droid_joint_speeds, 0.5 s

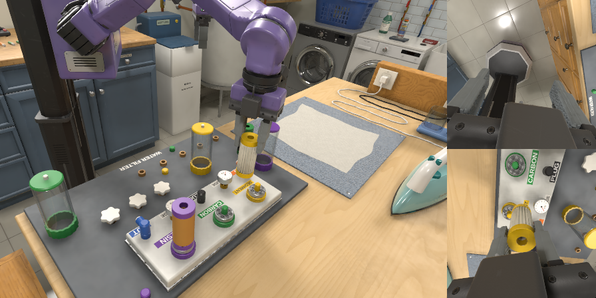R joints 129 17 -61 68 63 -89 88, 434 -648 192, -1 0 -100, -79 61 1, 38. L joints 126 5 77 87 95 101 -136, 417 -75 247, 0 0 -100, 0 -100 0, 94. Torso joints 750. Base. Camera 244 -1115 509, 23 79 -56, 97 -22 8

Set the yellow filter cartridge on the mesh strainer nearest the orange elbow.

[-0.11, 0.08, 0.08, -0.18, 0.00, -0.01, 0.09, 0.65, 0.00, 0.00, 0.00, 0.00, 0.00, 0.00, 0.00, 0.00, 0.000, 0.000, 0.000, 0.000]
